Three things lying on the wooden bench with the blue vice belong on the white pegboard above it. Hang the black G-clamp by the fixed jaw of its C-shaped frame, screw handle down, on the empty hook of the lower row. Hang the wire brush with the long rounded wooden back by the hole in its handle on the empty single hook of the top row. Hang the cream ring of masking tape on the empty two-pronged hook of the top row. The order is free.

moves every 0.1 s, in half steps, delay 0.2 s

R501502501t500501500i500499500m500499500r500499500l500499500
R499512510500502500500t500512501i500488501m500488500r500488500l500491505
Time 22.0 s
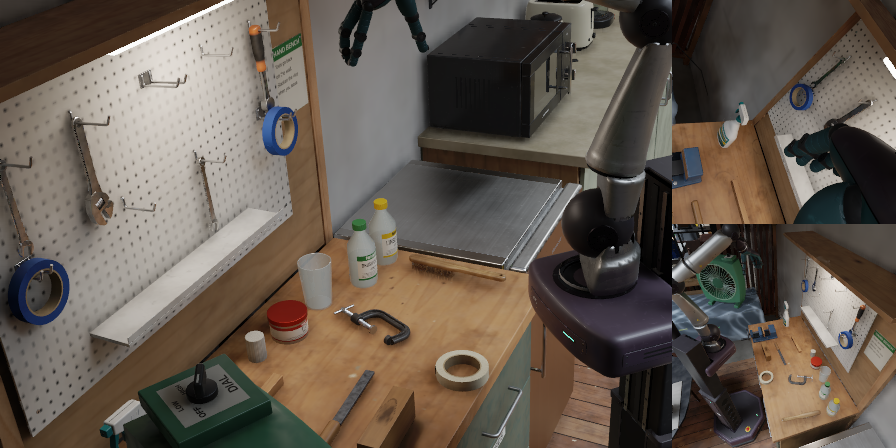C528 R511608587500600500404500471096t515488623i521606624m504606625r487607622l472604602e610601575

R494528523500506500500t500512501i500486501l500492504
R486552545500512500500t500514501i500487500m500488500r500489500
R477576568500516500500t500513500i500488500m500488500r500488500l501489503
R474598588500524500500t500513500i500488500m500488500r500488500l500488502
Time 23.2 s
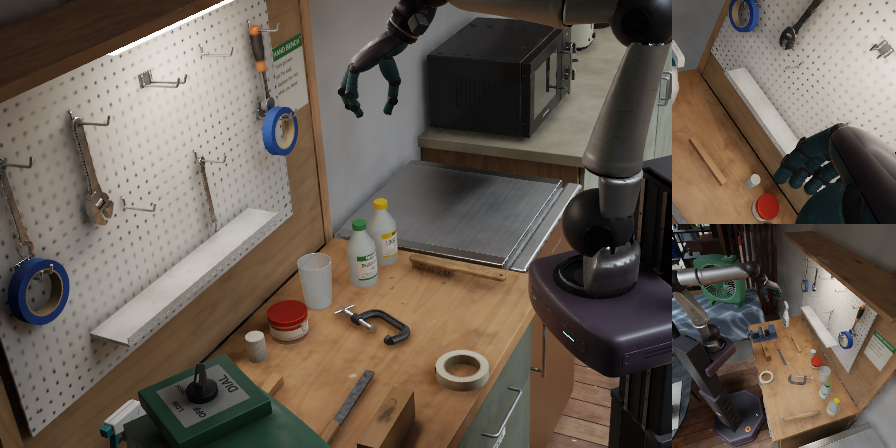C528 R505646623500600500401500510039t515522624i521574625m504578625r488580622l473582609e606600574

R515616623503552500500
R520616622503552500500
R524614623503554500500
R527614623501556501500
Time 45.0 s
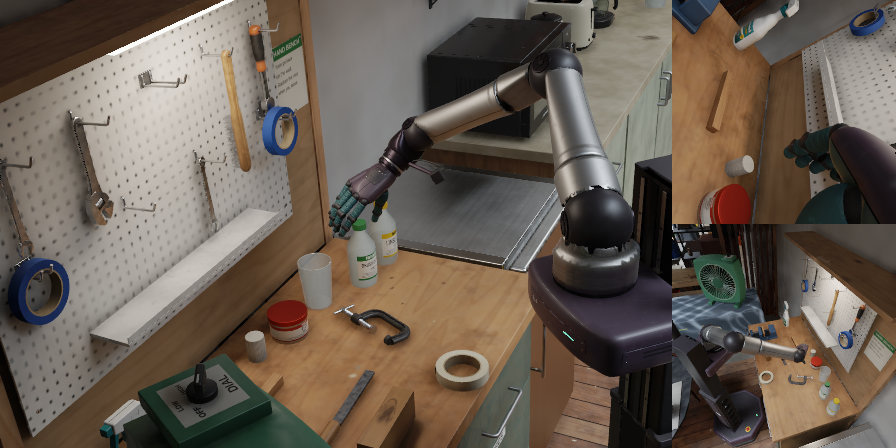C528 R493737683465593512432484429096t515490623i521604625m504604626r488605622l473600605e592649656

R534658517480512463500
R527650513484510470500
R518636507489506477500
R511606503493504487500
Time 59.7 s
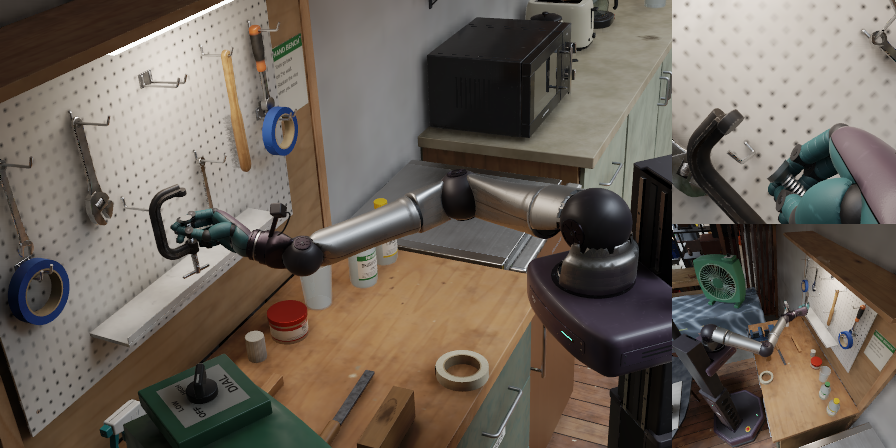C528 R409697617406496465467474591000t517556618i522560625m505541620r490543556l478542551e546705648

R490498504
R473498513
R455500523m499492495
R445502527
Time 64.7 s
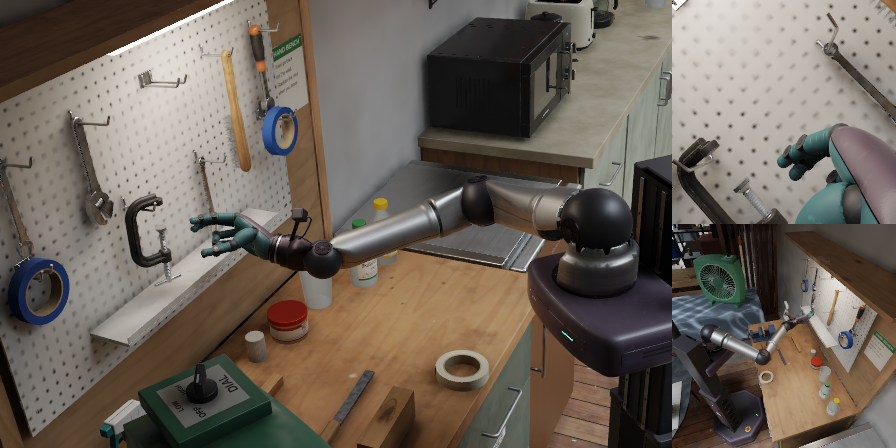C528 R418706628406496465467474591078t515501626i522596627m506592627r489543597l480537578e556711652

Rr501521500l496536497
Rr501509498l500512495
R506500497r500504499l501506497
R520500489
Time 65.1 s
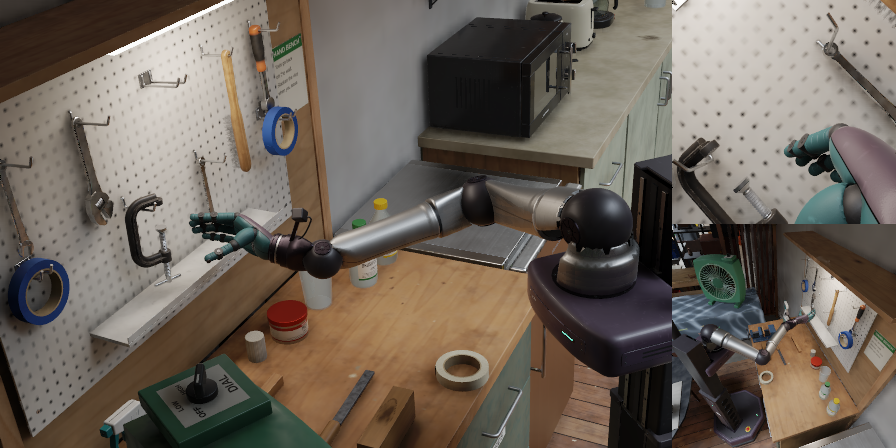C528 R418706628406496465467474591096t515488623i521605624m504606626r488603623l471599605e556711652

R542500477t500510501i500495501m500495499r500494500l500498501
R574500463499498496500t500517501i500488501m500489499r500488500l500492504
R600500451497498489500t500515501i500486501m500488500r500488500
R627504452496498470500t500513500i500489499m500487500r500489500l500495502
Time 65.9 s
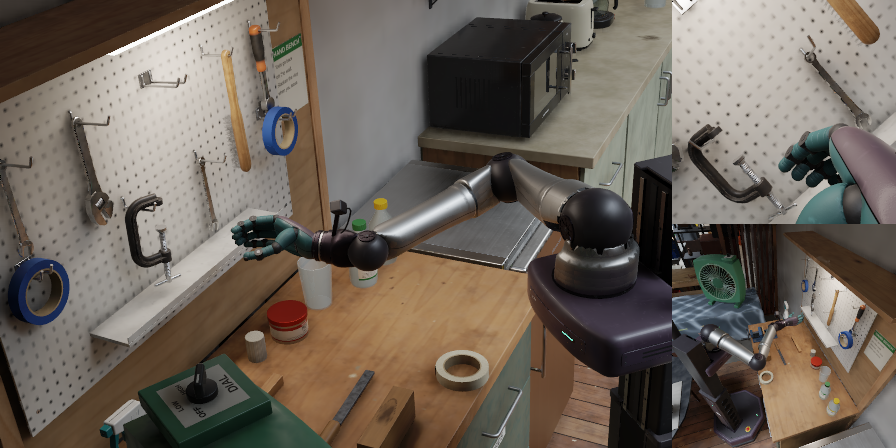C528 R445708619408516465462486592053t515516624i521583625m504584625r488584622l473586609e574696662

R653558500493508419500t500502500i500495500m500495500r500495500l500497500e579312489
R648562507494512421500i500497500m500497500r500497500e566322470
R644566509496514422500t500499500i500500501m500500501l500498500e551334458
R640570513499518425500t501509498i500495499m500496499e533356451
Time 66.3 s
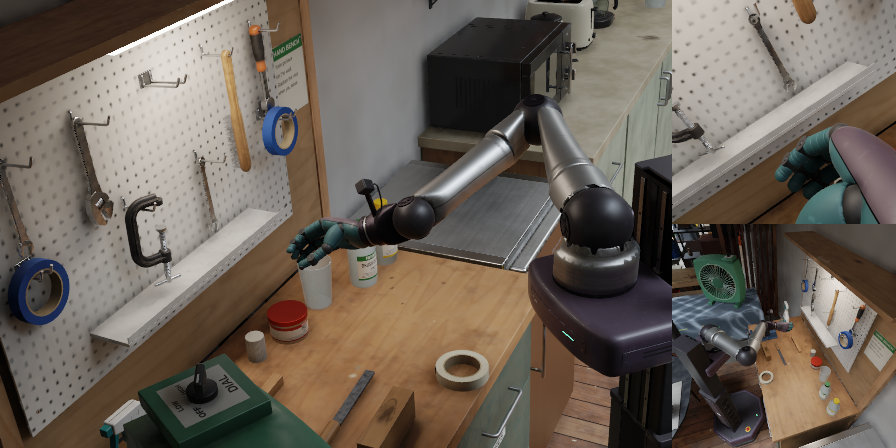C528 R467716618419549466464504593042t515518624i521575625m504575625r488575622l473577609e585674663

R636576514501520425500t500501500i500499500m500499500e514382452
R632580516503522426500t501510498i500494499m500497499e494410458
R627586517504524428500t500497501i500502501m500501501e475438466
R623592516507524431500i500502500m500501500e455464477
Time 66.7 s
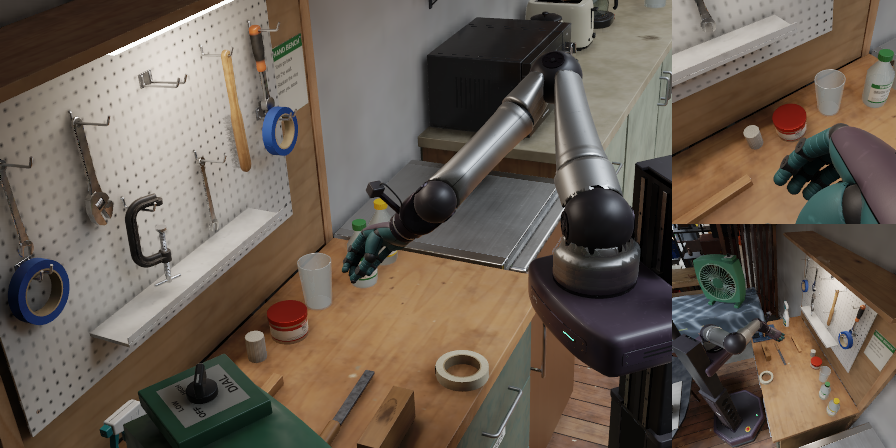C528 R491729621443578473479518596035t515522624i521572625m504572625r488574622l473576609e592650657

R617598516510526434500e434488487
R612606513513526436500i500501500e414516499
R605614511516526439500e398542506
R596622509517524443500e388570510
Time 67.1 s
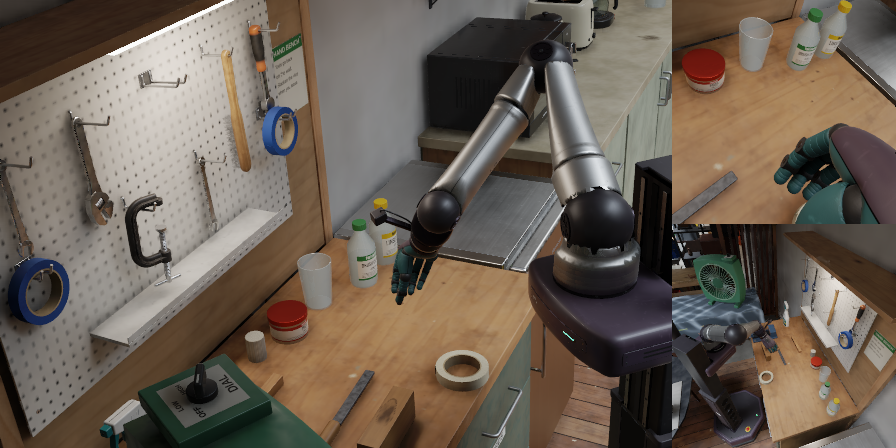C528 R513745624474595482500518598038t515521624i521573625m504573625r488574622l473576609e587643653

R586628504517522449500e387592508
R572628499514518460500e397602507
R555618496513512470500e414600504
R540594494508508483500e442582501
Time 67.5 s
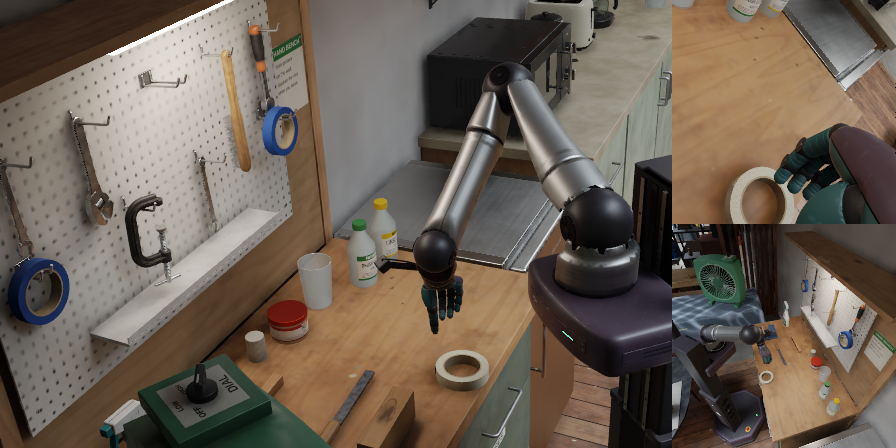C528 R530765626503600492518507598038t515520625i521573625m504573625r488574622l473576609e570653654

R525568494
R516540496503502497500
hold
hold
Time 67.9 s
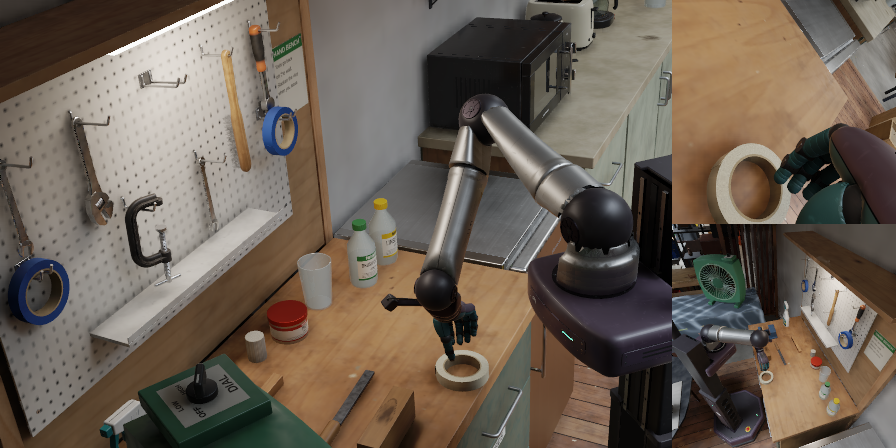C528 R536780626513599496522501597038t515520625i521573625m504573625r488574622l473576609e558668655

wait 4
R499502499
hold
R499504499
hold
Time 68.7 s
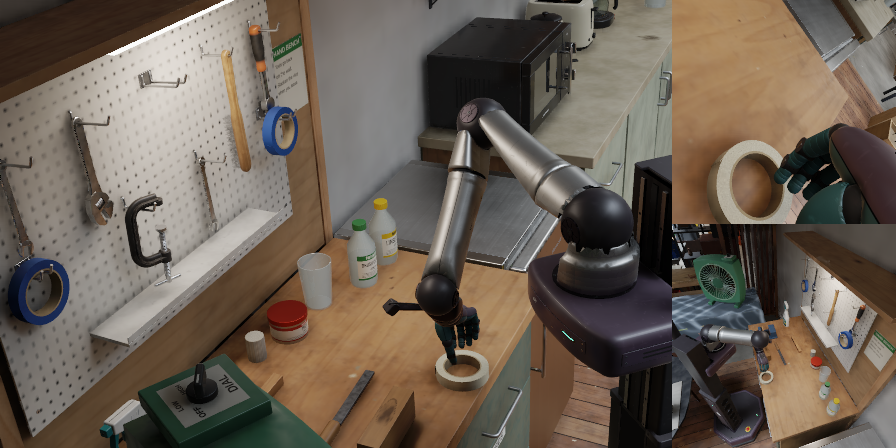C528 R537782626513599497523500597038t515520625i521573625m504573625r488574622l473576609e557670655

hold
hold
R501516499
R503534497
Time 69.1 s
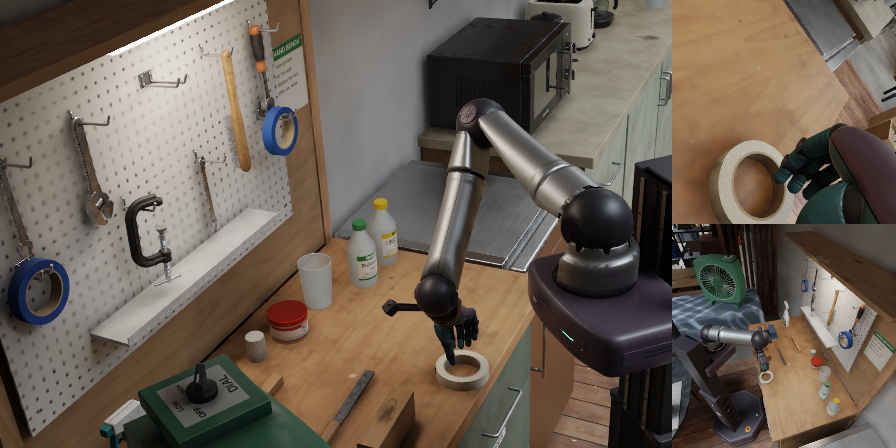C528 R537782626513599497522500597038t515520625i521573625m504573625r488574622l473576609e557670655

R503558497
R504574496e482564499
R503576497
R503568497
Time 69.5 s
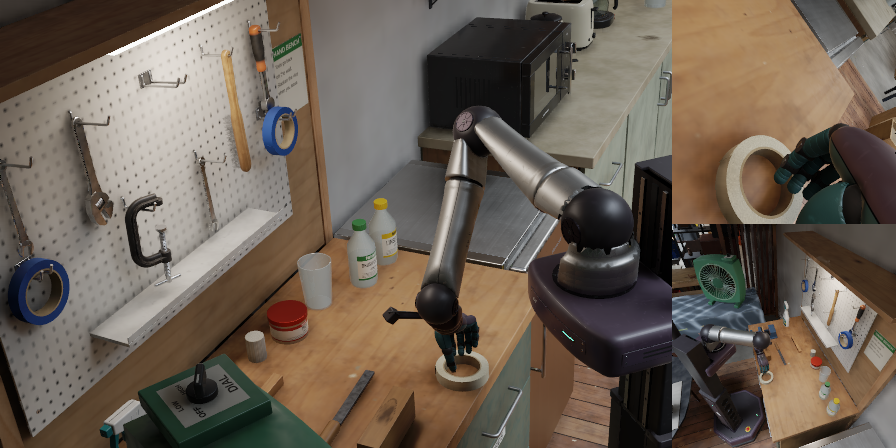C528 R537788626513599497522500597038t515520625i521573625m504573625r488574622l473576609e555674655

R501554499500500500500
R503540500
R501526499
hold
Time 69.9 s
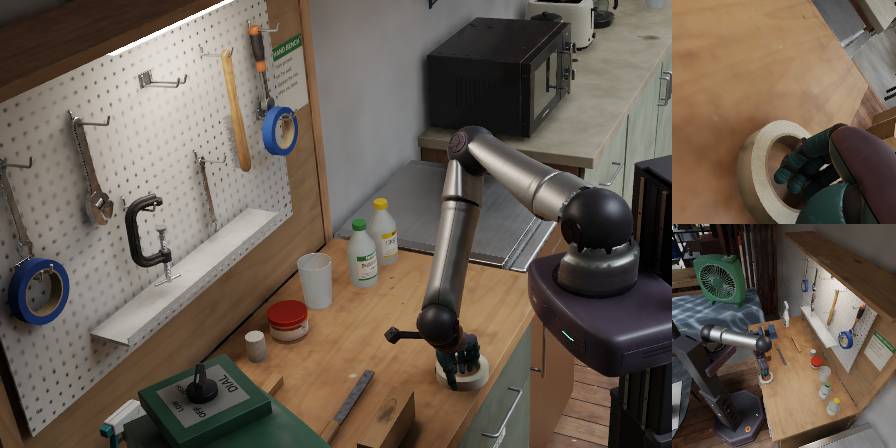C528 R537799625513599496523500597038t515520625i521573625m504573625r488574622l473576609e552684654

hold
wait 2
Rt500506500i500495500m500496500r500495500l500495500
hold
Rt500505500i500495500m500496500r500495500l500495500
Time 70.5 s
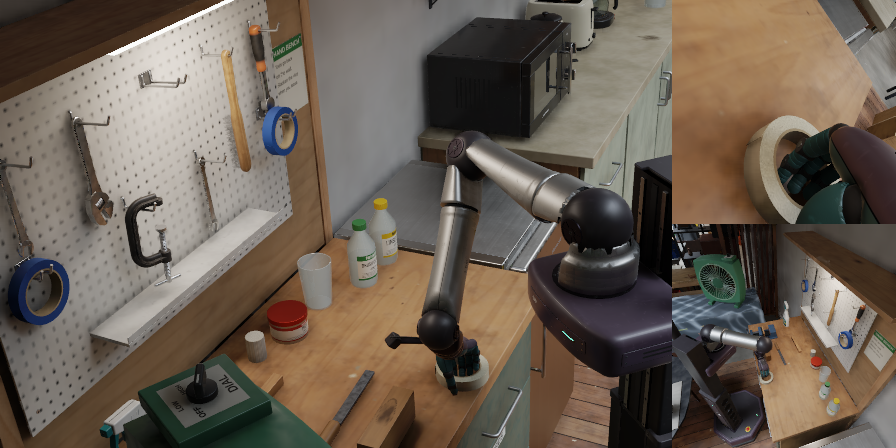C528 R537801625513599496523500597038t515520625i521573625m504573625r488574622l473576609e551686654

Rt500505500i500495500m500495500r500495500l500495500
Rt500504500i500495500r500495500l500495500
Rt500505500i500494500m500495500r500495500l500495500
Rt500504500i500494500m500495500r500494500l500495500
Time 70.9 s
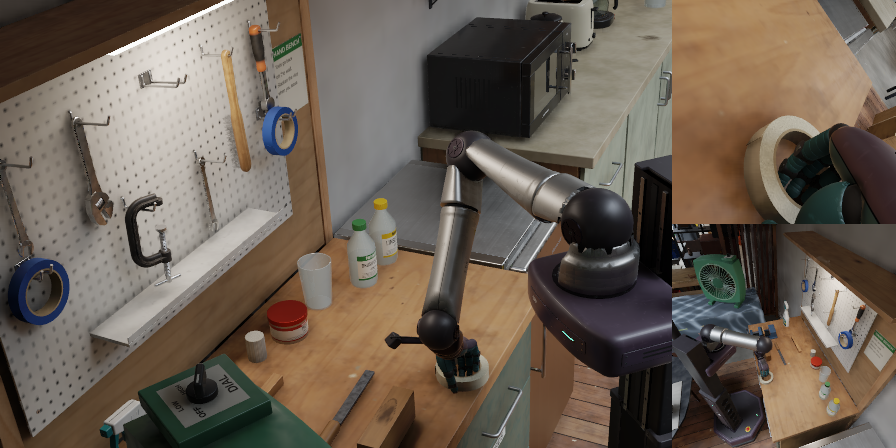C528 R537801625513599496523500597024t515528625i521566626m504567625r488566622l473569609e551686654

Rt500504500i500494500m500495500r500494500l500495500
Rt499500500i500498500m500495500r500500499l500495500
Ri500500499m500495500r500501499l500495500
Rm500495500l500495500
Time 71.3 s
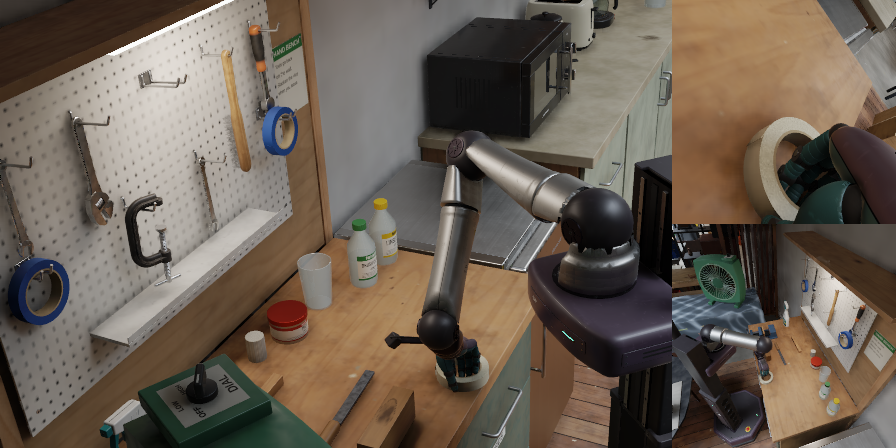C528 R537801625513599496523500597016t515530625i521561626m504561625r487562622l472563609e551686654

Rt500501499m500495500l500495500
Rt500507498i500497499m500499499l500498500
Rt502520494i500491498m500497498r500498500
Rt503530488i499486495m500494496r500497499
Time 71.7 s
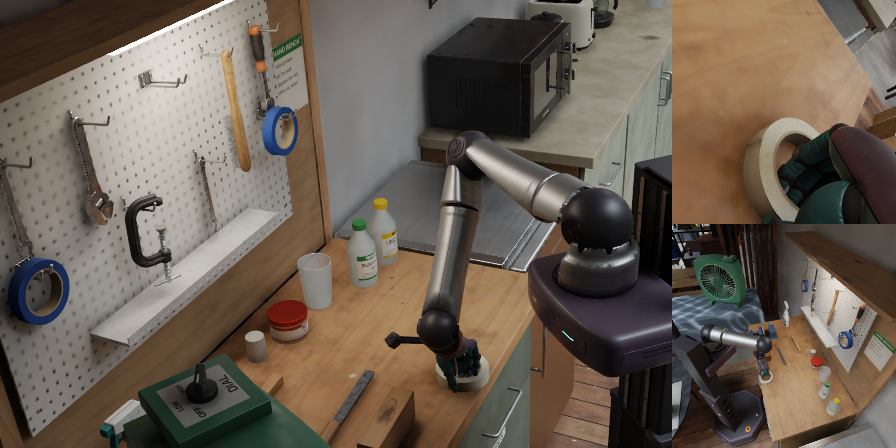C528 R537801625513599496523500597015t515529625i521561625m504556626r487563621l472556609e551686654

Rt503531487i499484494m501491496r500496499
hold
Rt502529488i500484494r501496499
hold
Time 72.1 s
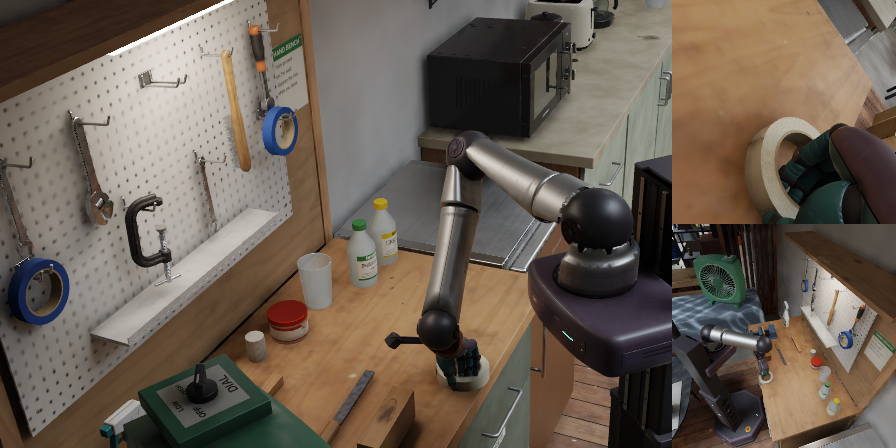C528 R537801625513599496523500597010t516533624i520560625m504557625r487562621l472556609e551686654

hold
R501482499
R500460500e513468504
R497426500501500501500e521440507
R493400499503498503500e524416504
